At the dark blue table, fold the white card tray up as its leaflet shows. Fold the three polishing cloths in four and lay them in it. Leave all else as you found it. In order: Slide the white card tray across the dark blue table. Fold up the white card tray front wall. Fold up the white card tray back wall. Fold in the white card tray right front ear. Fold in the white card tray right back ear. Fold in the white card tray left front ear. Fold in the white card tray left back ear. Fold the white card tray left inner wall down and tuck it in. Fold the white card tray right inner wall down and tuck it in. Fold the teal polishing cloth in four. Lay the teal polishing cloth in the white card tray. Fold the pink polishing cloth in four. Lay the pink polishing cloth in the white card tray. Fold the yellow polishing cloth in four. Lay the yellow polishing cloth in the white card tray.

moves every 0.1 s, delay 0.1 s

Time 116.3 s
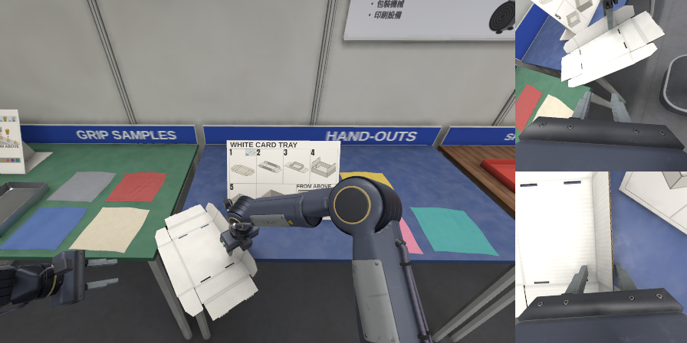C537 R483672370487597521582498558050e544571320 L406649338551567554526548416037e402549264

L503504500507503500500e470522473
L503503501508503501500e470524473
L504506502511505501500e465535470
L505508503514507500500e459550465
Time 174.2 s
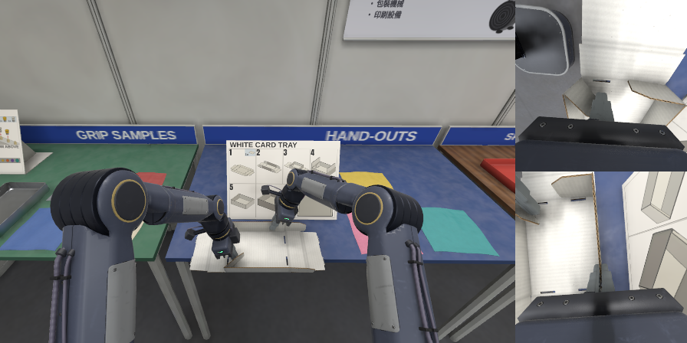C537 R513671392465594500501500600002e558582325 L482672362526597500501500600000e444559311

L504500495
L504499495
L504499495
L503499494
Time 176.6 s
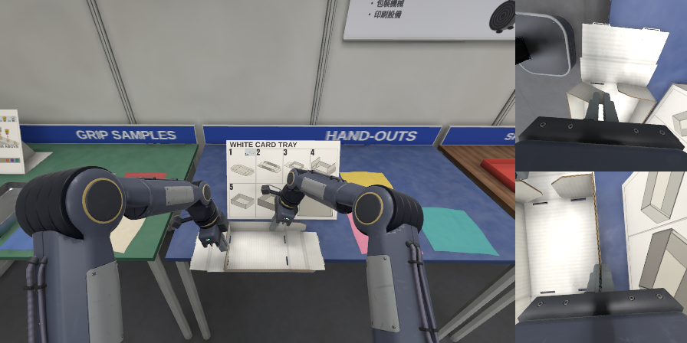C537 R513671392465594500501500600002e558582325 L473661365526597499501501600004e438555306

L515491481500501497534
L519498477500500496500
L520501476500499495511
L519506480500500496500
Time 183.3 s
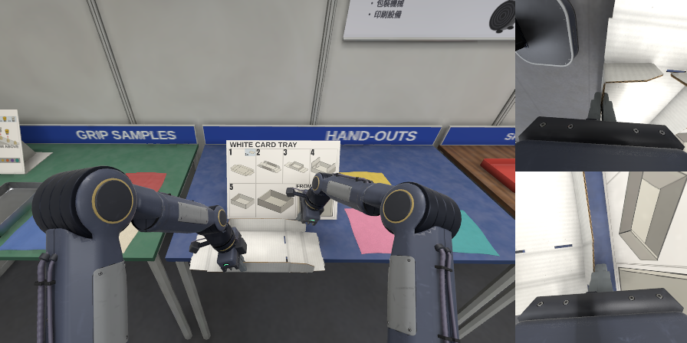C537 R537671398475595519506482598000e568576320 L489671353534594500502500600002e442557308

R500501492498500500500
R500501492498499500500
R500501492498499500500
R499501492498499500500
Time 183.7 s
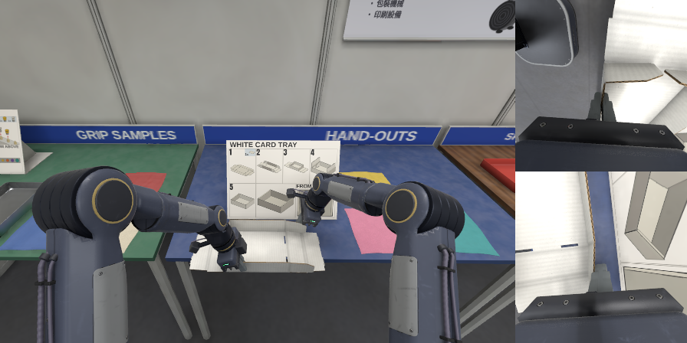C537 R537671395475595517505484599000e569575320 L489671353534594500502500600002e442557308

R499501493498500500500
R499501493498500500500
R498501492498499500500
R497501492498499500500
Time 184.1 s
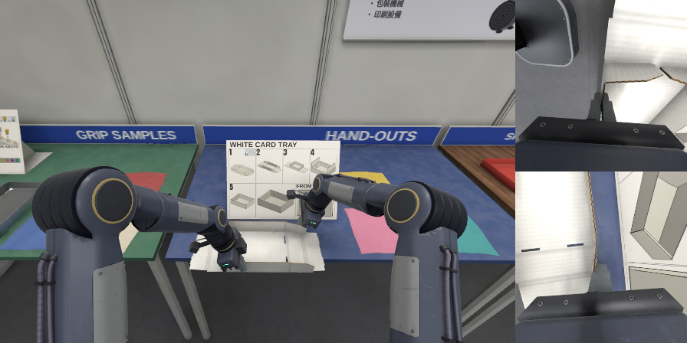C537 R536671393474596514505487599000e569575319 L489671353534594500502500600002e442557308

R497500493
R497500493498500500500
R497500493498499500500
R496500493
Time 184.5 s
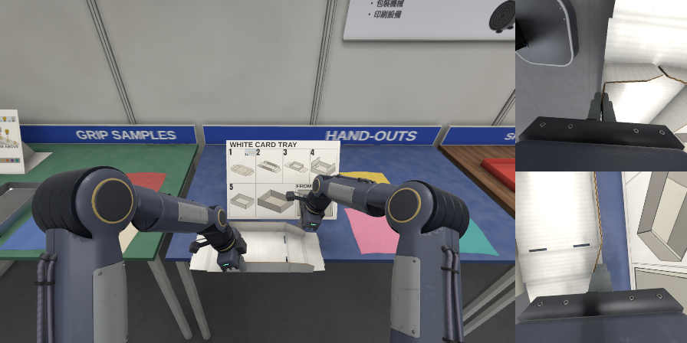C537 R536672390474596511504490599000e569574319 L489671353534594500501500600002e441557308

R496500493499499500500
R496500494498500500500
R496500494498500500500
R496499494
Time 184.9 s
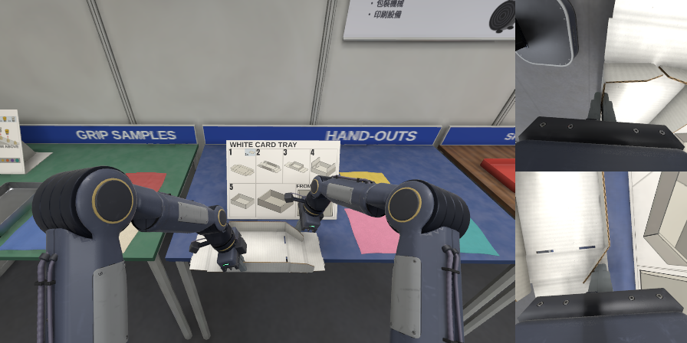C537 R534672387474596509503492600000e569573318 L489671353534594500502500600002e442557308

R496499494499499500500
R496499494498499500500
R496499494
R496499494498500500500
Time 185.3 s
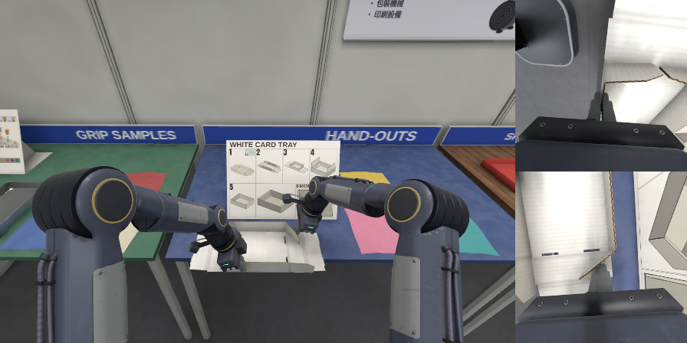C537 R533672385474596506502494600000e568573318 L489671353534594500502500600002e442557308

R496499494
R495500495499499500500
R495499496499499500500
R495499496
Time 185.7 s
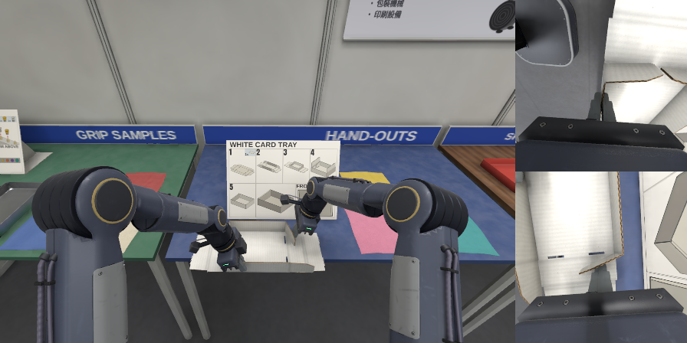C537 R531672383474596504502496600000e567572318 L489671353534594500502500600002e441557308

R495499495499500500500
R495499495498500500500
R495499496
R494500497
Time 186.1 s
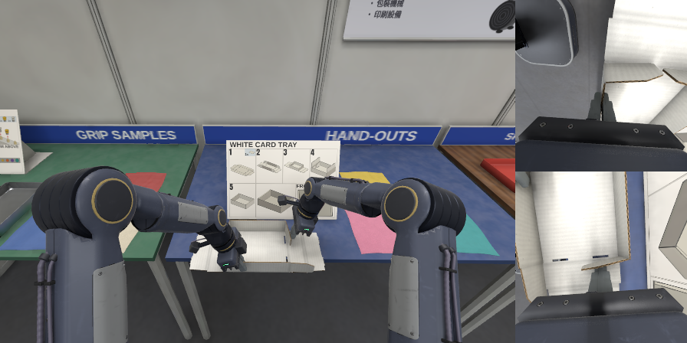C537 R529672382474597502502498600000e566572318 L489671353534594500501500600002e442557308

R494499497499499500500
R495499497
R495499498
R494500498
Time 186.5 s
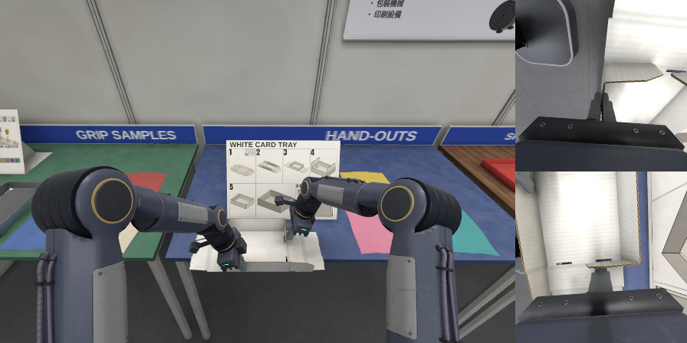C537 R527672381474597500501500600000e565572319 L489671353534594500501500600002e442557308

R493500498
R493499499
R494499499
R494499499
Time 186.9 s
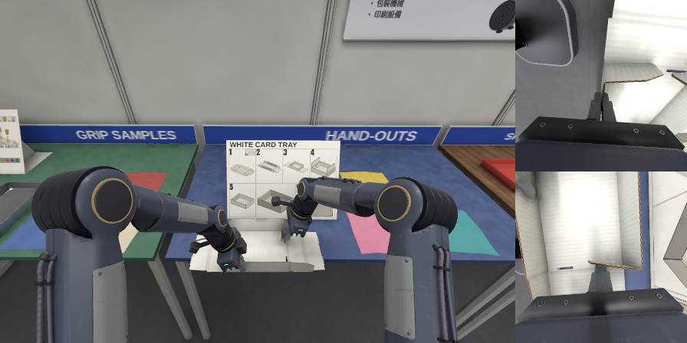C537 R524672381474597500501500600000e564572319 L489671353534594500501500600002e442557308

R494499499
R494499500
R495499500
R494499500
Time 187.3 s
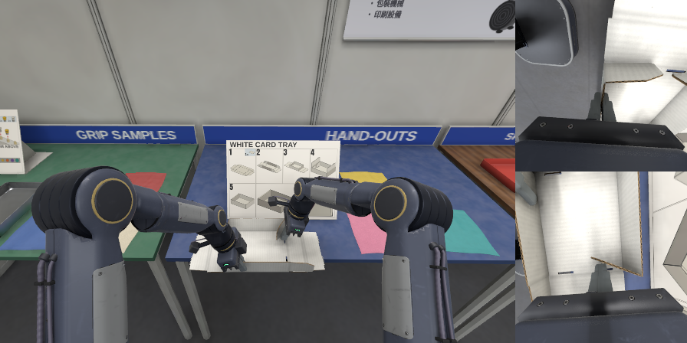C537 R521672381474597500501500600000e562572319 L489671353534594500501500600002e442557308

R494499501
R494499501
R495499501
R495500502
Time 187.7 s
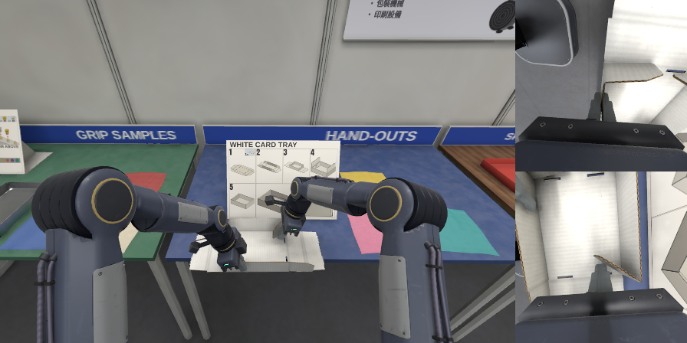C537 R519672381474597500501500600000e561573320 L489671353534594500501500600002e442557308

R495500502
R495499502
R495499502
R495499503
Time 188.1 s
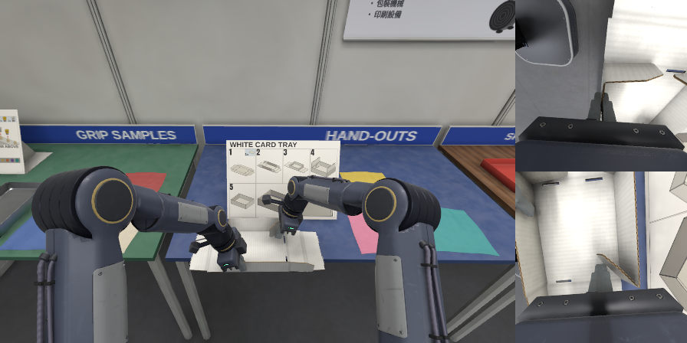C537 R517672383474597500501500600000e559574321 L489671353534594500501500600002e442557308

R495499503
R496499503
R496499503
R496499504
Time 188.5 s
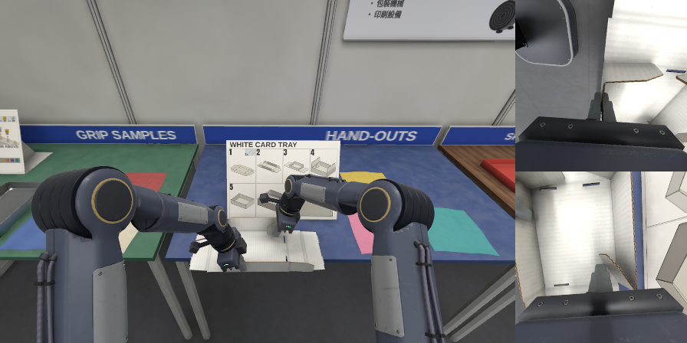C537 R515672384474597500501500600000e558575322 L489671353534594500501500600002e442557308

R497499504
R497499504
R498499505
R499500505
